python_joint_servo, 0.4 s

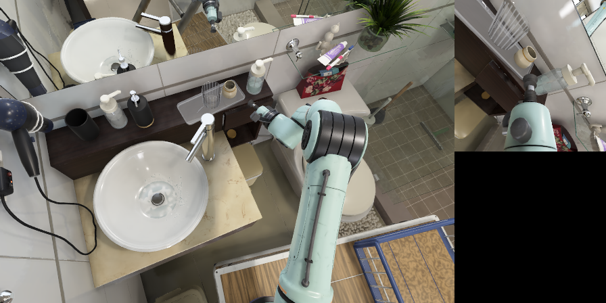R joints 115 62 -2 86 118 59 -31, 125 -746 246, 41 -88 -25, -33 -40 85, 40. Camera 375 -238 1070, -14 -37 -92, -97 23 5
arm.servo_j([1.999, 1.091, -0.044, 1.495, 2.057, 1.033, -0.549])
arm.gripper.move(0.040)

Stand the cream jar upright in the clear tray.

arm.servo_j([2.006, 1.076, -0.046, 1.511, 2.043, 1.042, -0.541])
